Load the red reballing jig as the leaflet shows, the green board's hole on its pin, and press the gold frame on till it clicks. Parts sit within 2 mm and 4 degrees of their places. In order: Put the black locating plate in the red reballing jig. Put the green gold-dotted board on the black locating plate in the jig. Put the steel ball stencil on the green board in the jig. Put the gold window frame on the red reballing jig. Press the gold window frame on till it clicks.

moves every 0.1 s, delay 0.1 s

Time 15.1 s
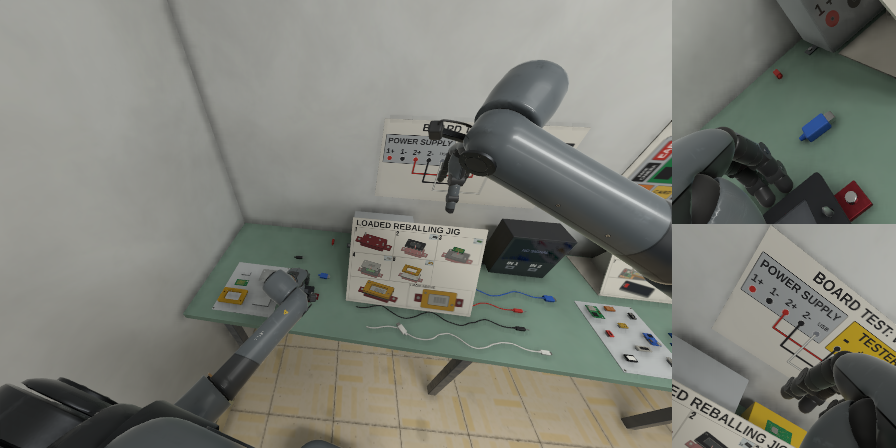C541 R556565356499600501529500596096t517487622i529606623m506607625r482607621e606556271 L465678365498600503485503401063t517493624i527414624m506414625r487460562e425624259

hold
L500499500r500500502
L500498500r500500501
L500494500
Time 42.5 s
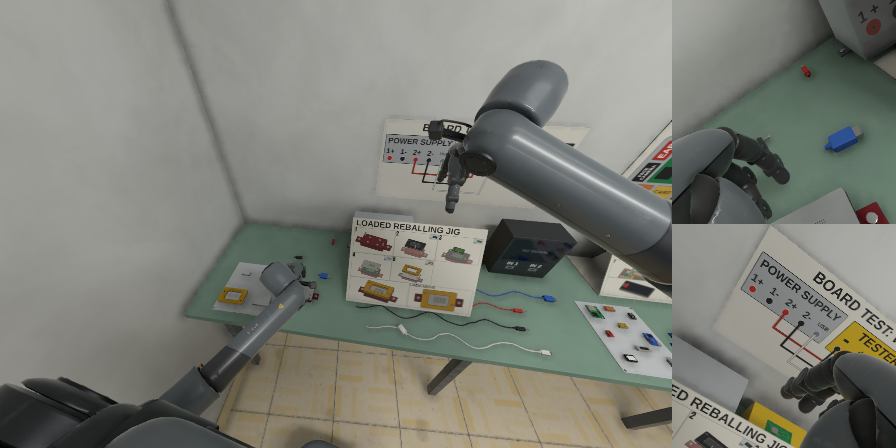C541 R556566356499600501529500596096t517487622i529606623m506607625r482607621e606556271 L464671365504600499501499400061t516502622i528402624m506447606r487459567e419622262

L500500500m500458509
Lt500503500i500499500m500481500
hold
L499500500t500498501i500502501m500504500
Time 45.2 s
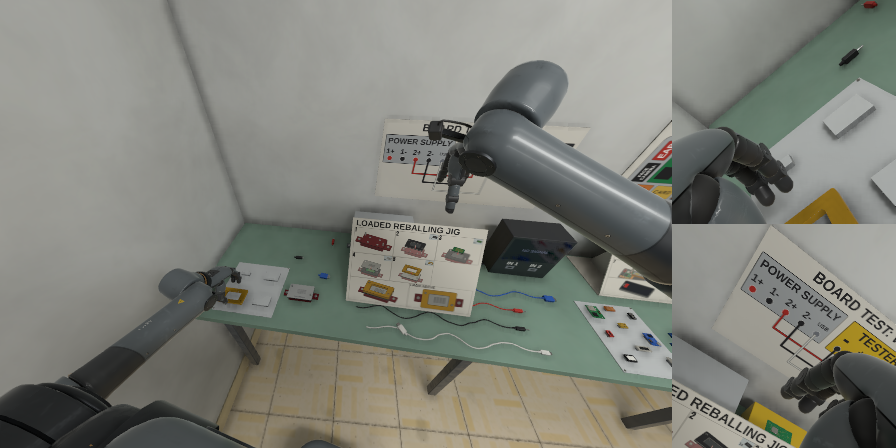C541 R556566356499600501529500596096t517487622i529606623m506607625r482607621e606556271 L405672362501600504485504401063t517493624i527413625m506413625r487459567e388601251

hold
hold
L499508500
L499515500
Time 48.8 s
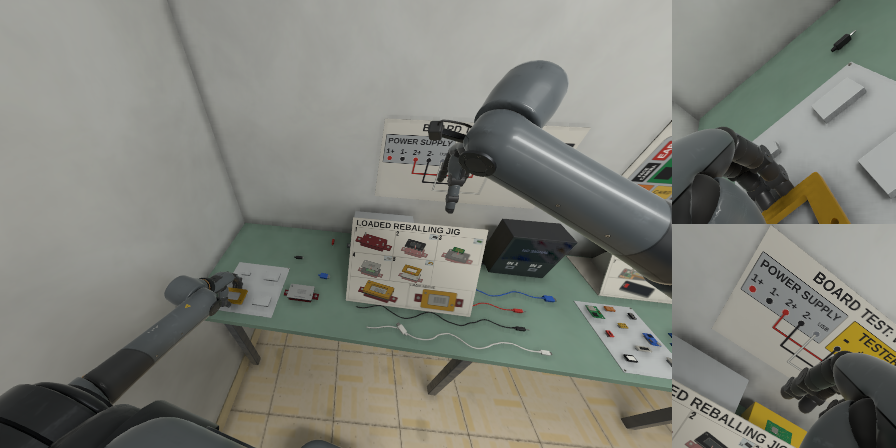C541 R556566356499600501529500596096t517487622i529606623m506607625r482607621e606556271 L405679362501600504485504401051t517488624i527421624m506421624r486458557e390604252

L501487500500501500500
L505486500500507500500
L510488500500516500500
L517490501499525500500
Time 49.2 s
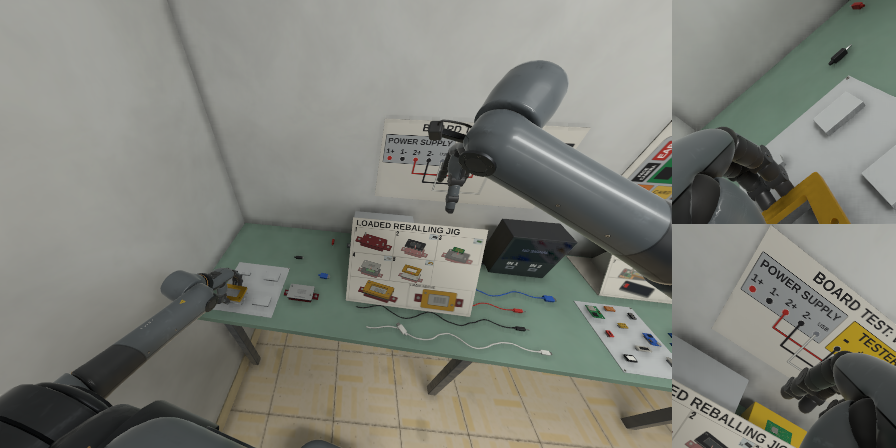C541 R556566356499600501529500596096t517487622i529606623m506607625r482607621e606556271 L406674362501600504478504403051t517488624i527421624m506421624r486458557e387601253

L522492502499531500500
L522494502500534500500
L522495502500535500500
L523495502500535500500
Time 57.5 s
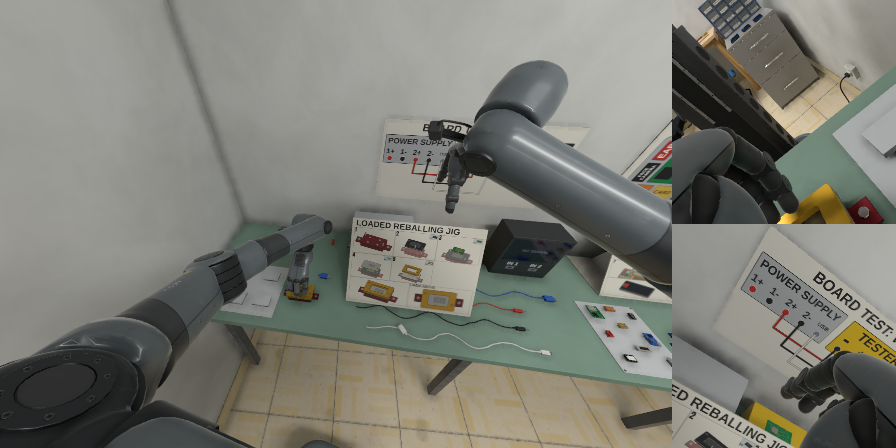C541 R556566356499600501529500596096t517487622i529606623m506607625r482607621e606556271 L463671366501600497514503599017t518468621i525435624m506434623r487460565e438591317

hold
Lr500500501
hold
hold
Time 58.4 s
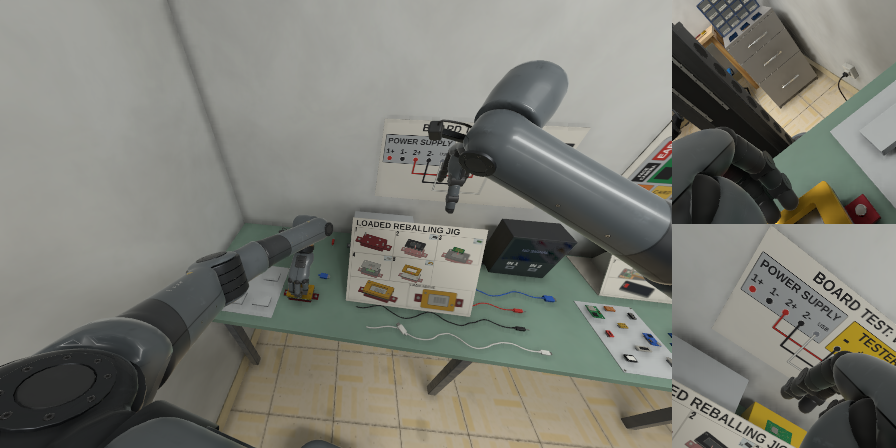C541 R556566356499600501529500596096t517487622i529606623m506607625r482607621e606556271 L463673366500600498514502599028t517475623i526431625m506431625r487460567e439591317

L500504500
L500505499
L500507499
L500508500
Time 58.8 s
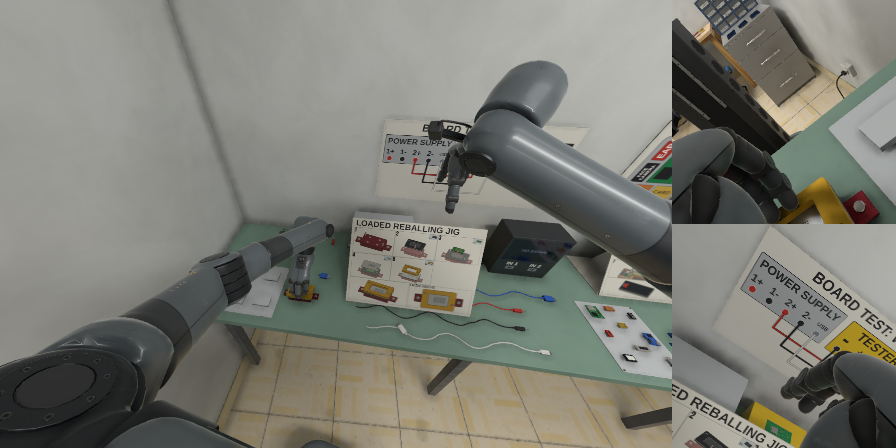C540 R556565356499600501529500596096t517487622i529606623m506607625r482607621e606556272 L463674366499600499514501599027t517475623i526431625m506431625r487460567e441591317

L500508500t499501501
hold
Lt499502501
L499508499
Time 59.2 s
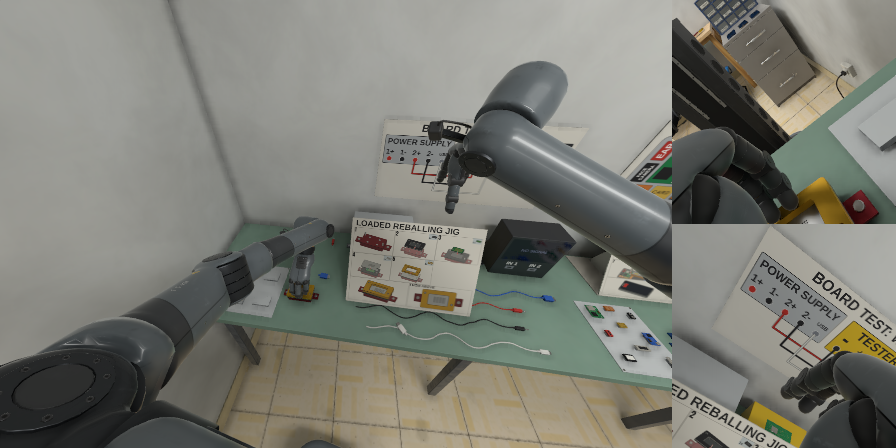C540 R556565356499600501529499596096t517487622i529606624m506607625r482607621e606556272 L463674367499600499514501599027t517474623i526431625m506430625r487460567e442591318

Lm500501500
Lt499504501
L500503499
L500497499t499507500i500498500m500498500
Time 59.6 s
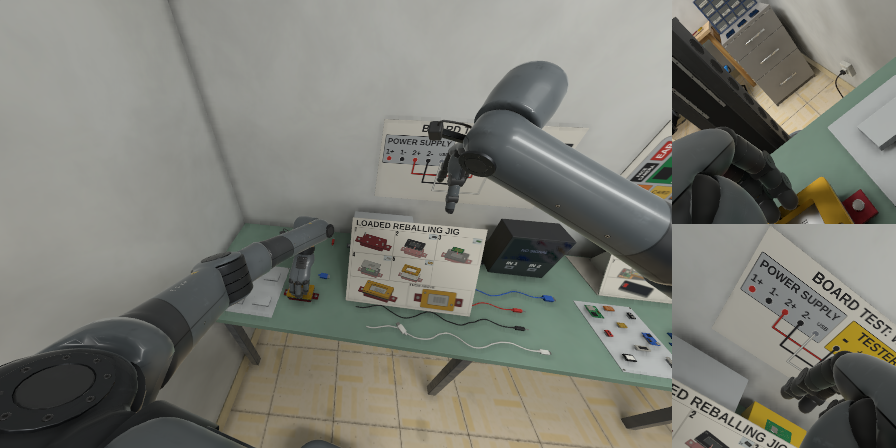C540 R556565356499600501529499596096t517487622i529606624m506607625r482607621e606556272 L463674367499600500514500599027t517474624i526431625m506430625r487460567e441591318

L500487500t499513500i501492500m500492500
L499474498t500515499i501487500m500487500e477491502
L498462488t500515500i502484500m500483500e459482502
L496456478t500514500i502484500m500483500e450474501
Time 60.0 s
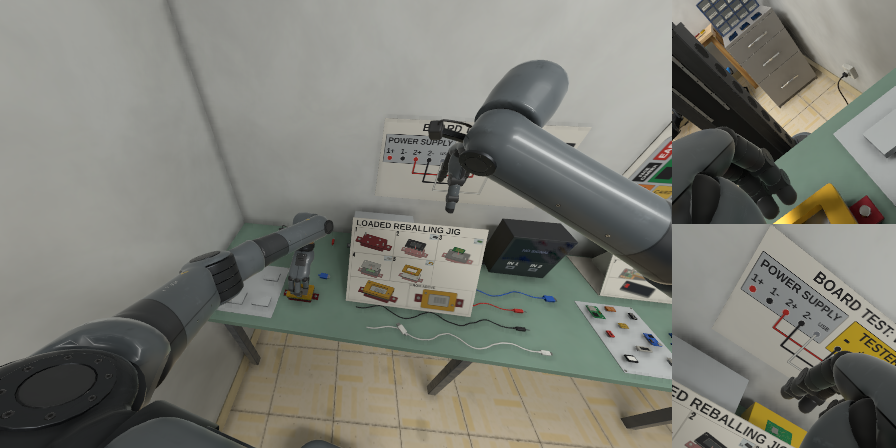C541 R556566356499600500529500596096t517487622i529606624m506607625r482607621e606556271 L463668365499600499514501599045t516485624i526424625m506424625r487460567e435590316

L496462475e457470500
L497471477e469472500
L498480483e480481499
L499486490
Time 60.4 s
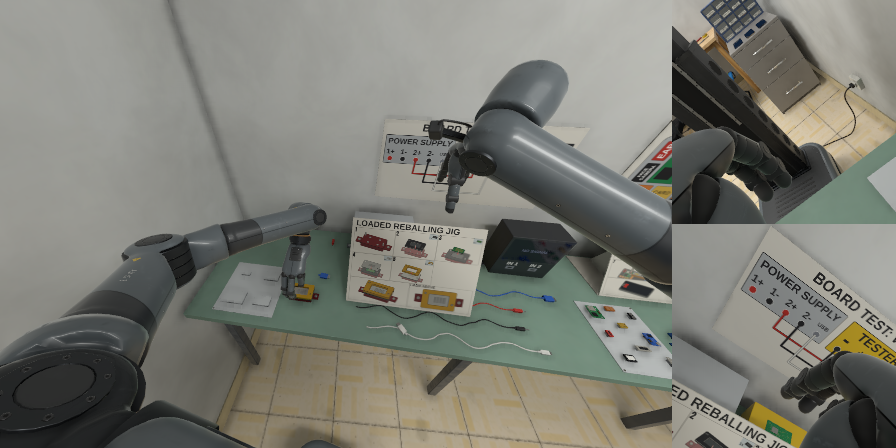C541 R556565356499600501529500596096t517487622i529606624m506607625r482607621e607556271 L462653357499600500514501599074t516498624i528409625m506408625r487460567e417578317

L499492496
hold
Lt501500500
L500500499
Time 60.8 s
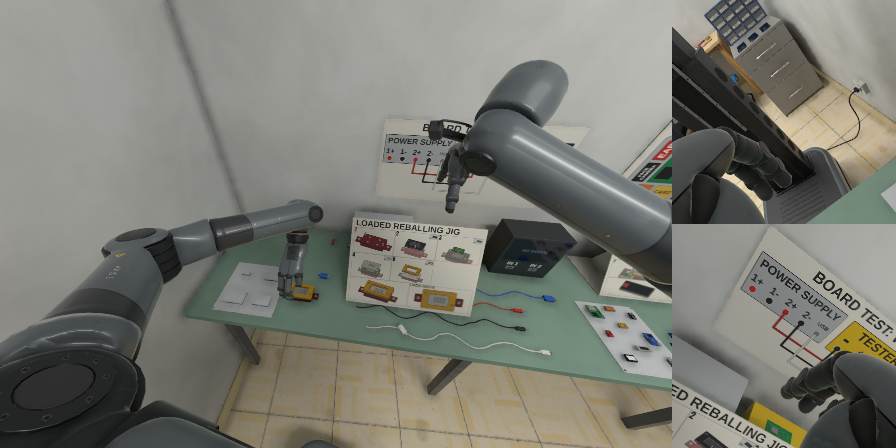C541 R556565356499600501529500596096t517487622i529606623m506607625r482607621e606556271 L461648353499600499514501599075t516499624i528408625m506407625r487460567e413575316

hold
hold
hold
L500500500
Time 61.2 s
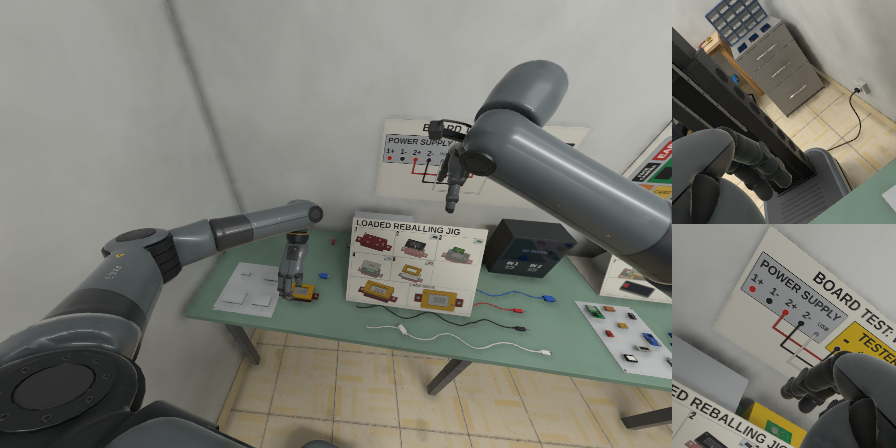C541 R556565356499600501529500596096t517487622i529606624m506607625r482607621e606556271 L461648353499600498514502599075t517499624i528408625m506407625r487460567e413576316

hold
hold
hold
hold
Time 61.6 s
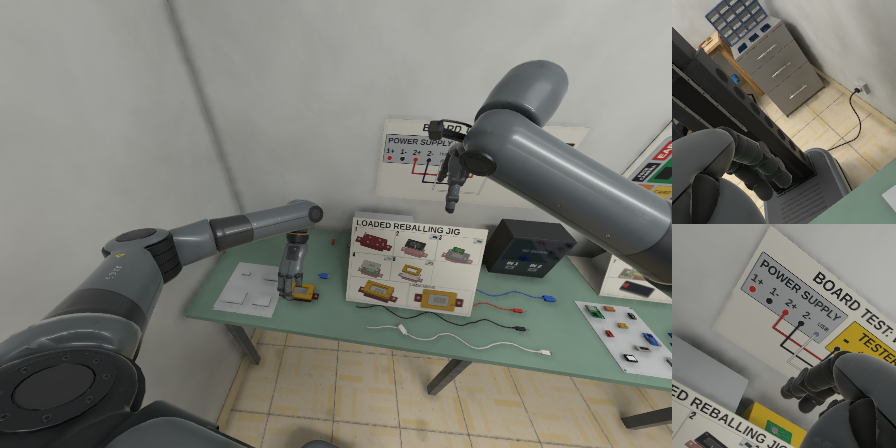C541 R556565356499600501529500596096t517487622i529606624m506607625r482607621e606556271 L461648353499600498514502599075t517499624i528408625m506407625r487460567e413576316

done
